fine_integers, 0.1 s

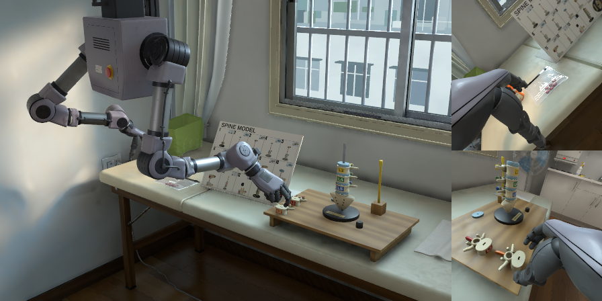R 374 -367 111, 36 10 -93, 26 -97 0, 58, tips 15 10 124, 24 84 125, 5 83 126, -11 40 66, -27 38 60. L 200 305 145, 0 0 -100, -100 0 0, 96, tips 15 12 123, 26 -105 124, 5 -106 125, -16 -106 122, -40 -102 103. Base. Camera -850 -1684 866, 57 76 -30, 80 -61 -1
37379,-36655,11143,-30107,-3966,-5847,5795,1534,1038,12441,2383,8352,12500,500,8315,12580,-1131,4023,6648,-2709,3785,5960,20009,30474,14473,-22218,22195,1,9600,1503,1200,12308,2592,-10545,12443,500,-10622,12529,-1612,-10634,12168,-3973,-10204,10318,0,0,0

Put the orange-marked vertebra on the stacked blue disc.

37810,-36776,10843,-30108,-3969,-5849,5772,1545,1024,12439,2393,8329,12521,500,8238,12496,-1137,4036,6601,-2690,3796,5960,20015,30472,14477,-22217,22195,1,9600,1500,1195,12309,2592,-10540,12444,500,-10617,12531,-1611,-10633,12168,-3972,-10201,10319,3,-3,0
